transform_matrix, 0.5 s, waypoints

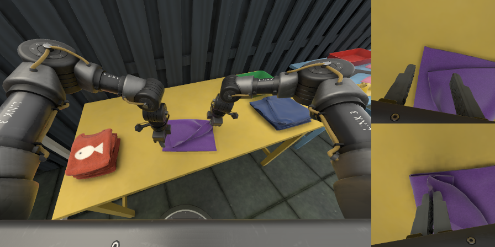R 601 -154 871, 31 5 -95, -95 1 -31, 4. L 466 108 893, 6 -1 -100, 100 -2 6, 52. Base. Camera 128 0 1419, 65 0 -76, 0 -100 0
right matrix: 0.003 -0.951 0.309 0.601 -0.999 0.012 0.046 -0.154 -0.048 -0.309 -0.950 0.871; gripper: 0.004
left matrix: 0.022 0.998 0.064 0.466 1.000 -0.022 -0.007 0.108 -0.006 0.064 -0.998 0.893; gripper: 0.052
base: 0.000 0.000 0.000

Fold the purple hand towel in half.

right matrix: 0.003 -0.952 0.307 0.601 -0.999 0.012 0.046 -0.154 -0.047 -0.307 -0.950 0.872; gripper: 0.042
left matrix: 0.018 0.998 0.061 0.466 1.000 -0.018 -0.004 0.108 -0.003 0.061 -0.998 0.892; gripper: 0.042
base: -0.001 0.000 0.000
